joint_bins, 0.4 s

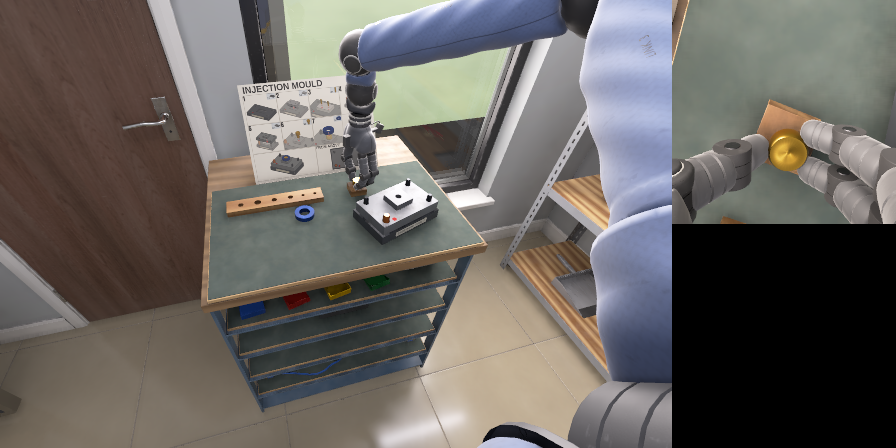R joints 112 37 -127 87 -68 19 -57, 864 -336 59, -1 0 -100, -96 -26 0, 21, tips 0 -22 177, 15 21 179, -15 22 179. Torso joints 657. Camera 136 -32 618, 69 -22 -69, -31 -95 0

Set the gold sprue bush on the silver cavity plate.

131 128 129 129 125 130 127 5 128 138 123 128 121 124 128 120 125 128
